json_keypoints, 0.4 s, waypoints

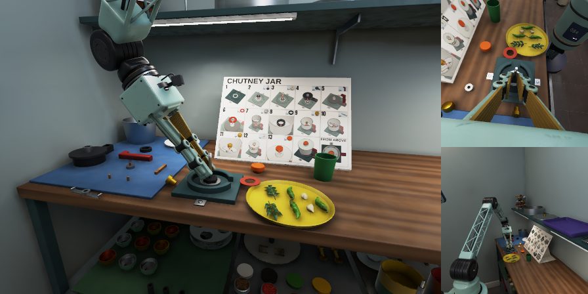R 743 -206 52, -54 -23 -81, -38 92 -1, 17. Camera 416 180 266, 55 -77 -30, -81 -58 1
{"arm": {"points": [808.6, -178.2, 148.6, 750.3, -223.0, 51.9, 736.1, -188.5, 51.7]}}

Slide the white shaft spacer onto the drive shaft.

{"arm": {"points": [808.5, -178.7, 154.9, 750.6, -222.6, 57.7, 736.8, -188.8, 57.4]}}
